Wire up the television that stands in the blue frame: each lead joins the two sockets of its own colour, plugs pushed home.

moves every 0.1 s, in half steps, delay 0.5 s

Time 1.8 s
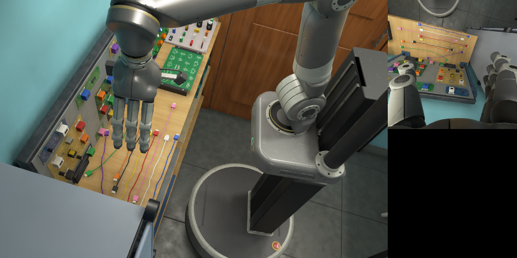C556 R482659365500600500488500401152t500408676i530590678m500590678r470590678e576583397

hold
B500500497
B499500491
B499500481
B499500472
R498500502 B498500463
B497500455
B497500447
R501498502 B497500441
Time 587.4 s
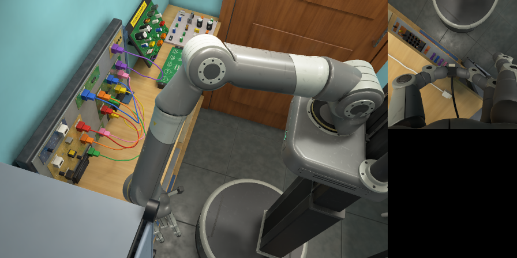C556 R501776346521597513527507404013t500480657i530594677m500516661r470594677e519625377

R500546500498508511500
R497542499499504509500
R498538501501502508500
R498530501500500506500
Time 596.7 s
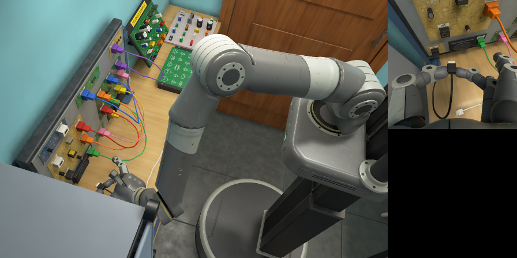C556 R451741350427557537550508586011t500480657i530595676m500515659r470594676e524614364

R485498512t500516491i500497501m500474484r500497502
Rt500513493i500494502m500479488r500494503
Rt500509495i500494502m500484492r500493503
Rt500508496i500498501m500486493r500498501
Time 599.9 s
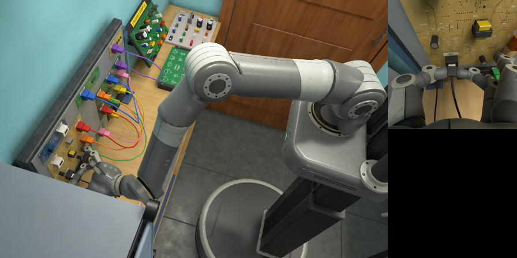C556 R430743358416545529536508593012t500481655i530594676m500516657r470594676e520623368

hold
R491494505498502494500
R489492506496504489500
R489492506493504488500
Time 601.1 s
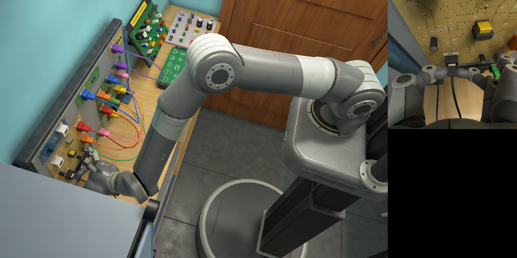C556 R430742358421555528539508592011t500481656i530594676m500516658r470594676e521619370

R470494511
hold
hold
R468492512
R464492513
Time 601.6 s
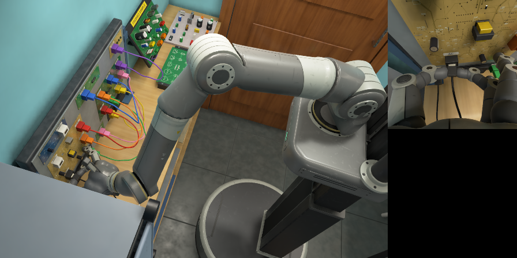C556 R430743358421555528539508592012t500481656i530594676m500516658r470594676e521619370

R461492514
R459490515
hold
hold
R468488512
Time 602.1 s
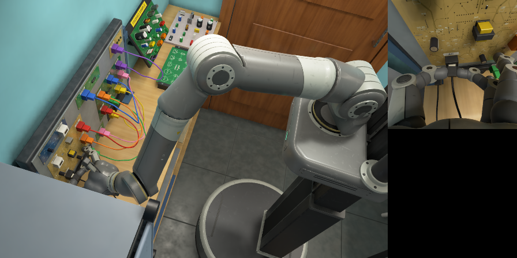C556 R430743358421555529539508592012t500481655i530594676m500516658r470594676e521619370

R476488511501500504500
R482488509
R488488507501502504500
R488488509503500509500
R488488509506500515500
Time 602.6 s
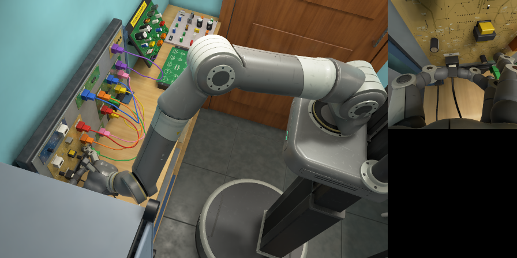C556 R430743358421555528539508592012t500481655i530595676m500517657r470594676e521620370

R488488509508500523500
R488488509510498526500
R488486509510498526500
R488486509510498526500
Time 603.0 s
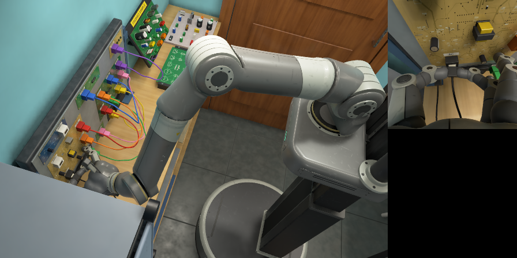C556 R430743358421553529539508592012t500481656i530595676m500516658r470594676e521619369

R489486506509498524500
R489486506508498521500
R489486506503500514500
hold
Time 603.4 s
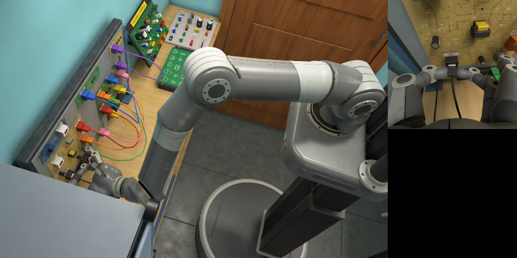C556 R430742358414540531537508593011t500481656i530595676m500516658r470594676e520625365

hold
R485486505
R479486508
R476486509
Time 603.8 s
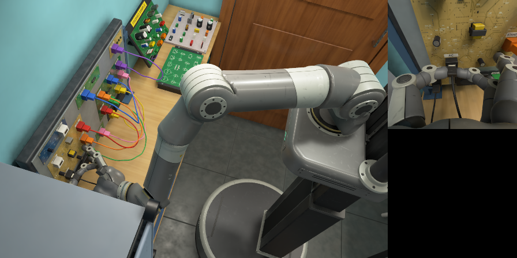C556 R430742358408524532534507594011t500481656i530595676m500516658r470594676e520634362

R472486510
R467486510
R465486510
R465486510
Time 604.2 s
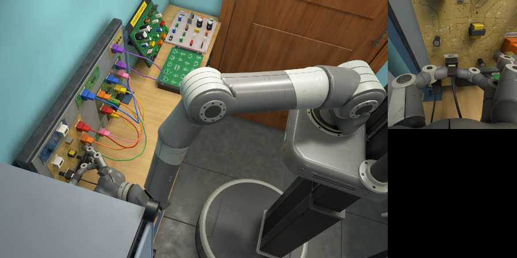C556 R430742358408522532534508594012t500481656i530595676m500516658r470594676e520635361

hold
hold
R464486513
R459486515
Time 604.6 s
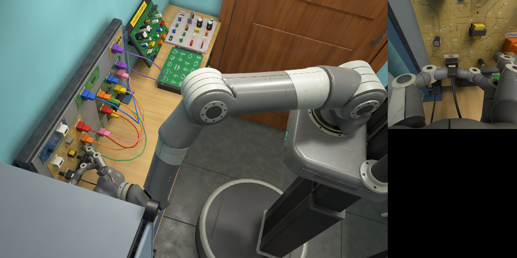C556 R429742358408522532534508594012t500481655i530595676m500516658r470594676e520635361

R457484516
R457484518
Rt500516493m500469483
R458484520
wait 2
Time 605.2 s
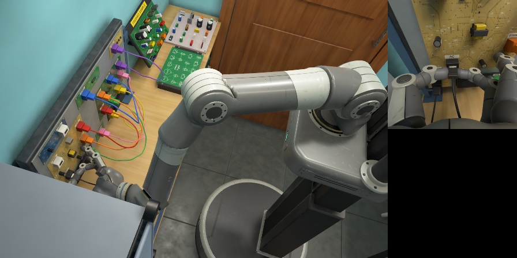C556 R428742358408522532534508594011t500482653i530595676m500517656r470594676e520636361

R468486516
R475486513
R483488511
R490490508
R494490507
R496492506
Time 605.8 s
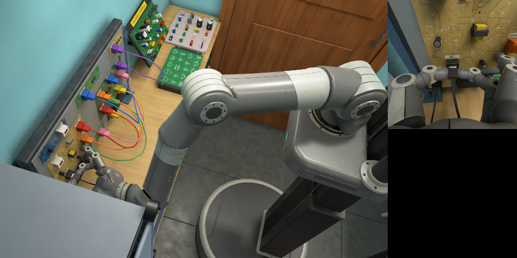C556 R428742358408522532534508594011t500482653i530595675m500516656r470595676e520636361

hold
Rt500518490m500470480
hold
R493492505501500502500
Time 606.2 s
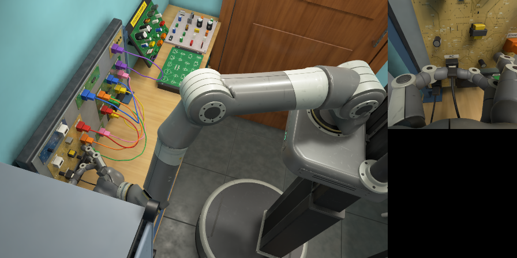C556 R429742358408521532534508594011t500481655i530595676m500515657r470595676e520636361

hold
hold
R497494503t500517491i500499501m500471482
R499496503t500514493i500497502m500476486r500497501
R499498503t500511496i500495502m500480490r500495502
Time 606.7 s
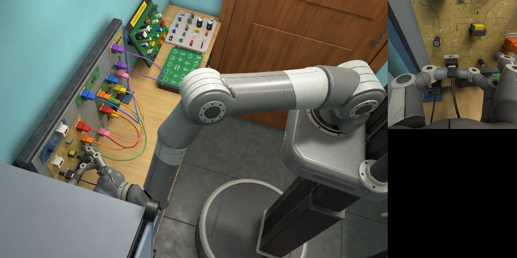C556 R429742358408521532534508594011t500481655i530595676m500515658r470595676e520635361

Rt500507497i500493503m500485493r500493503
Rt500504499m500490496
Rt500502500i500499500m500494498r500499500
Rt500502500i500503499m500495498r500503499
Rt500501500i500506497m500497499r500507497
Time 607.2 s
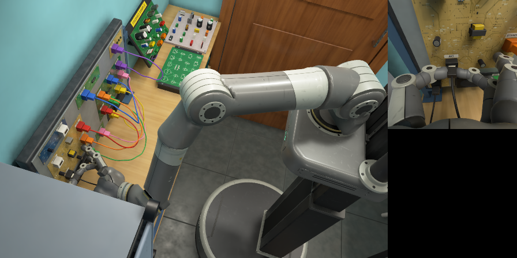C556 R429742358407521532534508594011t500481655i530593677m500515658r470593677e520636361

Rt500501500i500510496r500510496
Ri500512495m500497499r500512494
R496498501t500501501i500513494m500498500r500512494
R498498501i500511494r500512493
R500498500i500510494r500510494
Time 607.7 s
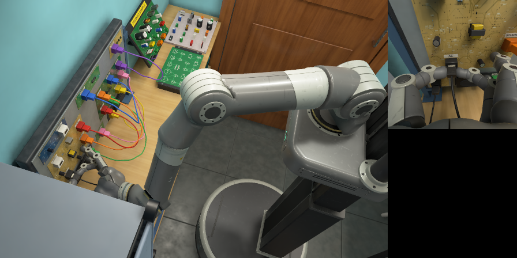C556 R430742358407521532534508594013t500479656i530588679m500516659r470588679e520636361

R502498499i500508495m500498500r500508495
R502498499t500501500i500507495r500506496
R502500499r500505497
Ri500504497m500498499r500504497
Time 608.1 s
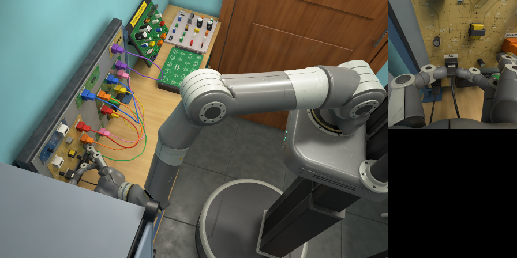C556 R430742358407521532534508594014t500479657i530602673m500516659r470601673e520636361

hold
Rr500502499
Ri500501499r500502499
R502498499i500501499
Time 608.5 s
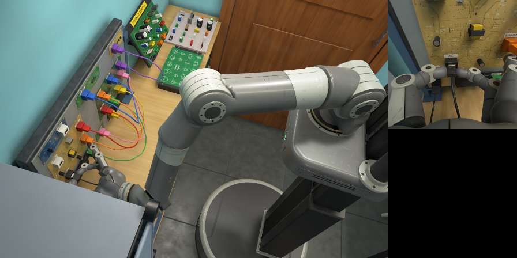C556 R430742358407520532534508594015t500478658i530612667m500517660r470612667e520635361

R504498499r500503498
R506500498t500501499
R506500498
hold
Rr500499500
